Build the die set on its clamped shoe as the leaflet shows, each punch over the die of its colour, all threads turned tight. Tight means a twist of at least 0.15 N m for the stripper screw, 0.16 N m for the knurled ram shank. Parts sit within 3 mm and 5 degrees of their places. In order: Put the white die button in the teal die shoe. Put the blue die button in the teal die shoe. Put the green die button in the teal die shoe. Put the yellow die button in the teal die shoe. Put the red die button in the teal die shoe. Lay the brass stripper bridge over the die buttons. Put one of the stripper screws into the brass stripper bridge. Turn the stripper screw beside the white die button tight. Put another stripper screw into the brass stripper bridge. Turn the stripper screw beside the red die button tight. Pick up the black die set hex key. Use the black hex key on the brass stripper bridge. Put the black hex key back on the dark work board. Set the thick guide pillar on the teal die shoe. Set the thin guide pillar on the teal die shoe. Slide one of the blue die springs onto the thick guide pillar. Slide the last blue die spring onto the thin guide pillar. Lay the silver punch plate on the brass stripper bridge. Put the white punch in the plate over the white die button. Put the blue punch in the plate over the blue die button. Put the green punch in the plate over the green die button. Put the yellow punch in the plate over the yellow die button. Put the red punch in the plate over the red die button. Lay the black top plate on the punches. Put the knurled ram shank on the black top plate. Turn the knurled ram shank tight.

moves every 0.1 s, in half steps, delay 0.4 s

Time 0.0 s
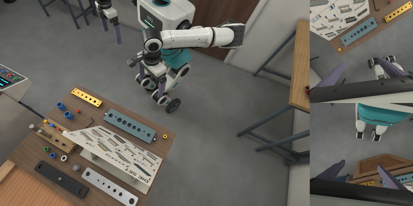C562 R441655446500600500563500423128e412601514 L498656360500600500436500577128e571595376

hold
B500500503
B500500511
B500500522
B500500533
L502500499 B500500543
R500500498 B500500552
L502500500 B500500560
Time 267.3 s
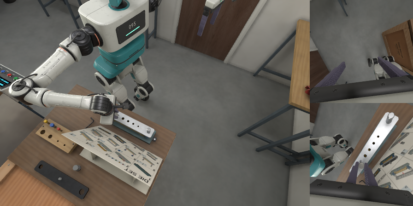C562 R451694339501596528494528404022e377633335 L576644454500600500435500424128e547583523

R502500509481500502500
hold
hold
R500508502
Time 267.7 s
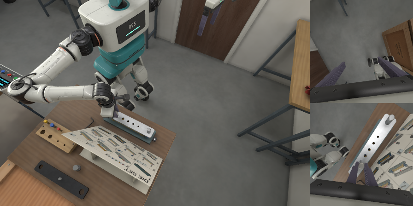C562 R451694341500600509494509401022e376632336 L576644454500600500435500424128e547583523

R500520502
R500528502
R500530500
R500526500
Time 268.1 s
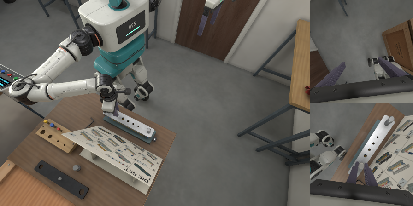C562 R451694342500600500494500400022e377632335 L576644454500600500435500424128e547583523

R500520500
R500514500
R500512500
R500512500
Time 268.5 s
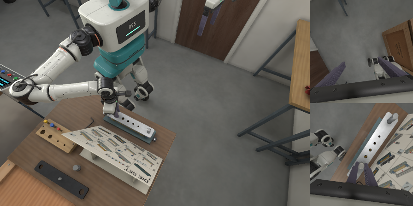C562 R451700342500600500494500400022e377633335 L576644454500600500435500424128e547583523

R500512500
hold
hold
hold
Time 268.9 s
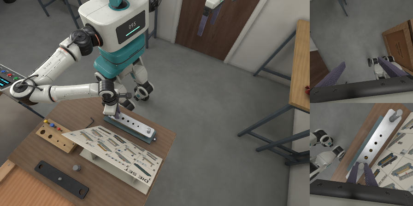C562 R451704342500600500494500400022e377634335 L576644454500600500435500424128e547583523

R500500500
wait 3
R500500500500500500510
hold
hold
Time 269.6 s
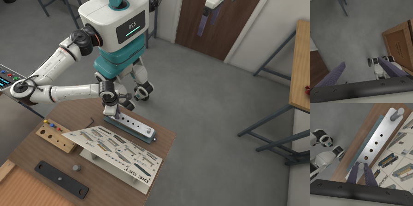C562 R451705342500600500494500400022e377634335 L576644454500600500435500424128e547583523

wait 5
R498478500
R490456500500502500500
R460446496500506500500
R428448491500510500506
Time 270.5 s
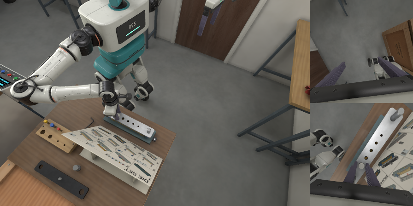C562 R451705342500600500494500400032e377634335 L576644454500600500435500424128e547583523

R408462488500512500500
R399478486500512500500
R396490487500512500500
R394496487500514502500e425480603
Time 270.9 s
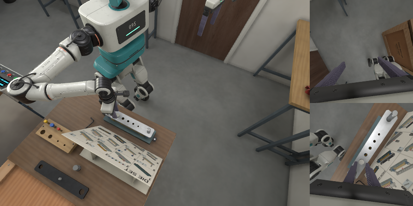C562 R448697342500600500492500400032e373632338 L576644454500600500435500424128e547583523

R394502487500514502500e442486601
R394506487501514502500e448488603
R394512487500514500500e464488598
R395514485500514500500e474492588
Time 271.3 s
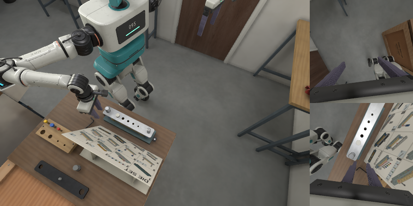C562 R426691339501600500483500401038e353625357 L576644454500600500435500424128e547583523

R397516485500514502500e481492580
R399520486500514502500e488498567
R398522487500514502500e493500556
R398526487500512502500e494502548
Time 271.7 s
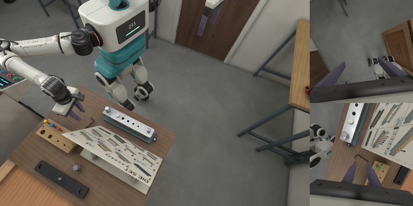C562 R403692336501600500472500404038e341622380 L576644454500600500435500424128e547583523

R400532486500512502500e498502533
R409536486500512502500e499506520
R434536492500508502500e499510512
R460534494500506502500e499510506
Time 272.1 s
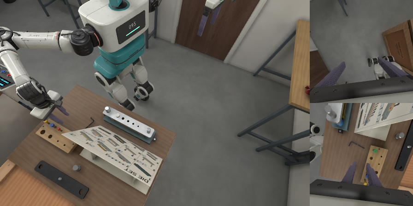C562 R380697334501600500462501407038e338622396 L576644454500600500435500424128e547583523

R483520496
hold
R502500500
hold
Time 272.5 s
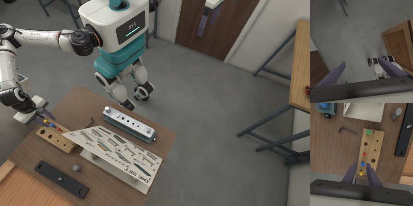C562 R361704331500600501455501411038e338623401 L576644454500600500435500424128e547583523

R500502500
R500516500
R502530499
R502534499
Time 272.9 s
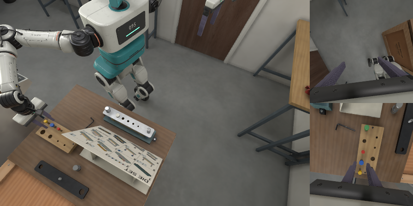C562 R359707331500600500454500411038e338624401 L576644454500600500435500424128e547583523

R502530500
R500516500
R500504500
hold
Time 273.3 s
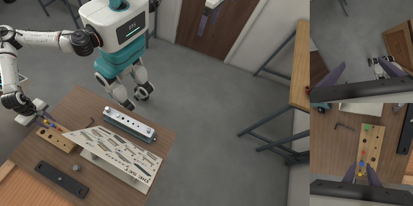C562 R359710331500600500454500411038e338625400 L576644454500600500435500424128e547583523

R500500500500500500462
hold
hold
hold
